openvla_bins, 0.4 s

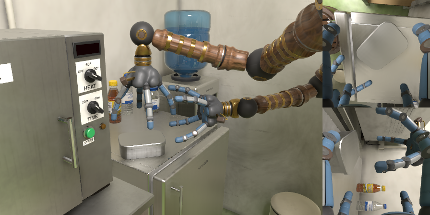R 55 20 1054, -99 7 -10, -11 -89 44, 195, tips 0 -109 179, 110 0 179, 0 110 179, -110 1 178. L -62 22 1012, 0 95 32, -97 8 -22, 195, tips 0 110 179, 109 0 179, 0 -110 178, -110 0 179. Camera 1352, 0 -95 -32

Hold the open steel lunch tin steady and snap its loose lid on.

done
